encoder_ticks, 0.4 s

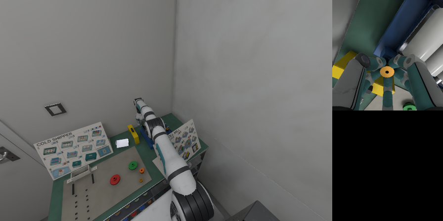R joints 8 75 29 0 75 -167, 807 -108 143, 0 0 -100, -93 36 0, 21, tips 0 -19 146, 16 -5 145, 11 14 146, -11 15 146, -18 -6 146. Torso joints 745. Base. Camera 17 138 906, 67 -44 -60, -55 -83 0
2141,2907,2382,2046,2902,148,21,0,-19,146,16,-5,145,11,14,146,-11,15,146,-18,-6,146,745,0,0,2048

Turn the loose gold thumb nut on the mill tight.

2141,2906,2382,2046,2902,149,5,0,-10,142,8,-2,141,3,4,139,-4,5,140,-6,-1,140,745,0,0,2048
